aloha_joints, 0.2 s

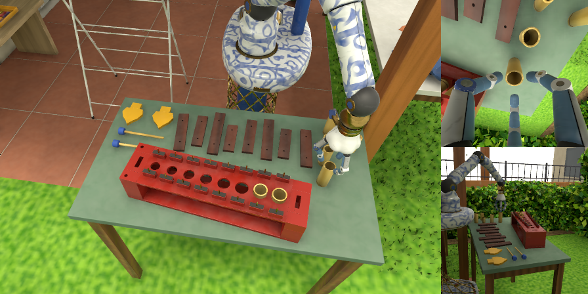R joints -33 46 -2 89 2 46 -48, 505 273 127, -1 0 -100, 21 98 0, 48, tips 0 -32 147, 28 16 147, -28 16 147. Torso joints 588. Base. Camera 1091 16 901, -60 -9 -79, -15 99 0
[-0.569, 0.795, -0.033, 1.550, 0.041, 0.801, -0.838, 0.34, 0.000, -0.032, 0.147, 0.028, 0.016, 0.147, -0.028, 0.016, 0.147, 0.588, 0.000, 0.000, 0.000]

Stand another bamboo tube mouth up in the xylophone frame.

[-0.568, 0.822, -0.031, 1.548, 0.041, 0.775, -0.837, 0.32, 0.000, -0.030, 0.146, 0.026, 0.015, 0.146, -0.025, 0.014, 0.146, 0.588, 0.000, 0.000, 0.000]
